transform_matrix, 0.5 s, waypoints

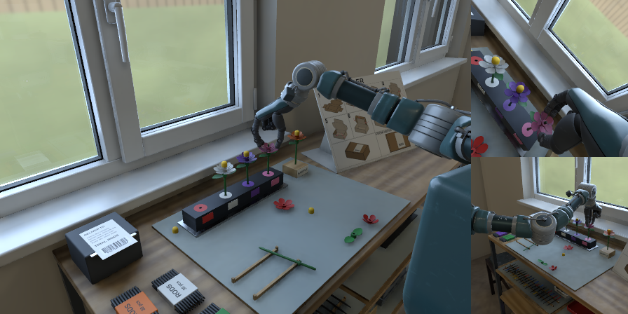R 720 -103 952, -1 0 -100, 81 58 -1, 36, tips 15 20 125, 24 71 126, 7 71 126, -10 41 63, -21 39 57. Base. Camera -43 375 1329, 82 -40 -42, -45 -89 -3
matrix: -0.580 0.814 -0.013 0.720 0.814 0.580 -0.005 -0.103 0.004 -0.013 -1.000 0.952; gripper: 0.036; thumb: 0.015 0.020 0.125; index: 0.024 0.071 0.126; middle: 0.007 0.071 0.126; ring: -0.010 0.041 0.063; little: -0.021 0.039 0.057
base: 0.000 0.000 0.000

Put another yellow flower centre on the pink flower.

matrix: -0.576 0.817 0.000 0.720 0.817 0.576 0.001 -0.103 0.001 0.001 -1.000 0.953; gripper: 0.046; thumb: 0.015 0.017 0.125; index: 0.024 0.078 0.126; middle: 0.007 0.077 0.126; ring: -0.010 0.041 0.065; little: -0.021 0.039 0.058
base: -0.001 -0.001 0.000
